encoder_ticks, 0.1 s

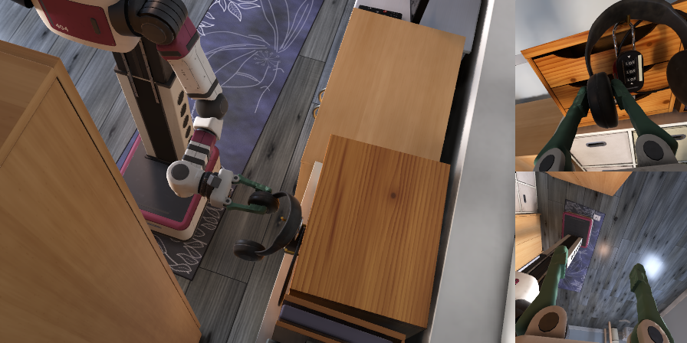R joints 13 133 119 -45 82 -155, 271 -287 432, 0 0 -100, 0 -100 0, 100. L joints 1 24 88 -66 -92 -88, 329 550 216, -4 100 -1, 100 4 2, 32. Torso joints 931. Camera 791 679 1374, -41 -13 -90, -32 95 1
2198,3567,3404,1533,2980,282,100,2056,2317,3055,1302,1002,1043,32,931

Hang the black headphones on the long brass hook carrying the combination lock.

2199,3565,3404,1532,2981,283,100,2051,2325,2935,1221,1041,1158,0,932
